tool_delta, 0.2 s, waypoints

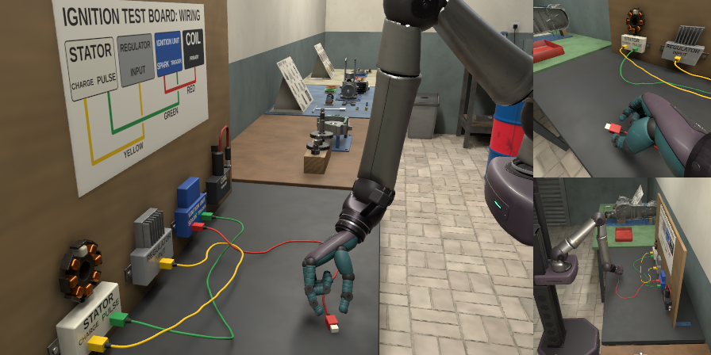R 111 484 724, 8 81 -58, -99 0 -13, 15, tips 15 26 124, 15 69 125, 6 43 74, -10 41 66, -22 39 59. Base. Camera 515, 0 32 95, 100 0 0

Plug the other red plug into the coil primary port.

R496501514500500500499t500500500i500500500m500500500r500500499l500500500 B500500500
